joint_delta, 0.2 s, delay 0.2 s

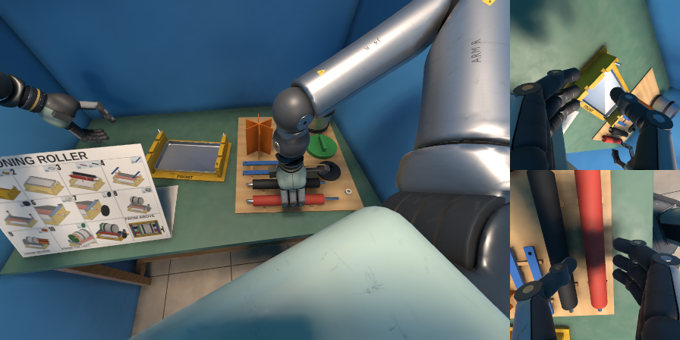R joints 126 44 -133 144 -69 5 25, 327 -263 905, -5 -14 -99, -90 43 -1, 46, tips 0 -33 145, 23 31 146, 0 31 146, -23 31 146. L joints 105 23 -118 45 -56 48 -125, 757 188 1011, 17 -51 -85, 27 -80 53, 38, tips 0 29 145, 23 -27 147, 0 -27 147, -23 -27 146. Torso joints 697. Base. Head -27 54. Camera 120 -33 1414, 53 -27 -81, -45 -89 0

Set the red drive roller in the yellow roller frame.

R404493506465498429483501t500500500i500500500m500500500r500500500 L501501501501500499500501t500501500i500500500m500500500r500500500 B500500500
